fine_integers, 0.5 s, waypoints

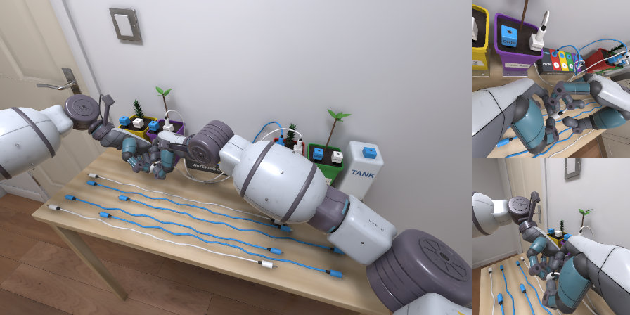R 739 319 129, -23 53 -82, 80 58 16, 13, tips 24 34 134, 26 82 136, 9 54 92. L 729 331 108, -56 -71 -43, -75 20 63, 0, tips 26 -44 133, 33 -69 135, 9 -56 79. Base. Camera 334 -27 578, 74 18 -65, 25 -97 2
73900,31867,12864,-11349,-23664,-5547,1340,2426,3427,13357,2574,8204,13566,896,5408,9205,72927,33145,10808,15026,-13489,771,0,2587,-4414,13267,3261,-6932,13501,859,-5621,7895,0,0,0

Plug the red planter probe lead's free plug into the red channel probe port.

73796,31870,12678,-11372,-23682,-5578,1331,2417,3451,13354,2576,8197,13570,803,5495,9434,72897,33128,10879,15020,-13517,776,0,3026,-6029,12458,3011,-5462,12535,861,-5631,7898,-7,5,-2
